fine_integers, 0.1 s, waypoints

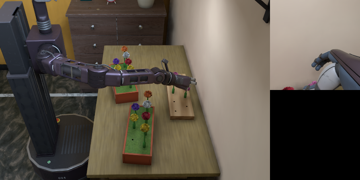R 752 -252 138, 49 58 -65, 83 -53 15, 44, tips 13 11 105, 20 68 105, 6 68 105, -8 34 55, -18 33 50. Base. Camera 402 -1257 965, 6 76 -65, 100 -8 0
75193,-25227,13758,-22574,-13370,-11510,4431,1278,1073,10477,2023,6762,10540,576,6767,10541,-838,3389,5526,-1811,3254,4980,0,0,0

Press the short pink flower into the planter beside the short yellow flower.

75149,-25253,13739,-22585,-13353,-11518,4457,1319,990,10473,2021,6829,10540,579,6749,10537,-841,3388,5502,-1751,3285,4968,19,57,3
